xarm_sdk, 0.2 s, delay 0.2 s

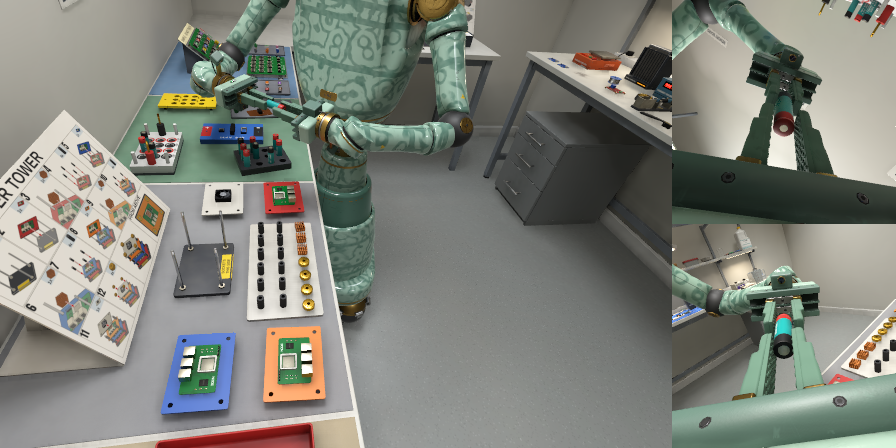R 400 -25 1096, 1 100 -1, 100 -1 -6, 17. L 400 24 1094, -1 -100 1, 98 -1 -19, 21. Base. Camera 1085 573 1488, -67 -35 -65, -53 84 9
right.set_servo_cartesian([400.2, -25.4, 1095.6, -99.7, -86.2, 9.2])
right.set_gripper_position(130)
left.set_servo_cartesian([400.3, 24.5, 1094.5, -87.2, 78.9, -177.8])
left.set_gripper_position(165)
base.move(0.0, 0.0, 0.0)

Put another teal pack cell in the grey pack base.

right.set_servo_cartesian([400.6, -34.1, 1095.3, -98.4, -86.3, 7.9])
right.set_gripper_position(68)
left.set_servo_cartesian([399.3, 33.6, 1094.8, -89.3, 79.1, -179.8])
left.set_gripper_position(214)
base.move(0.1, 0.0, 0.0)
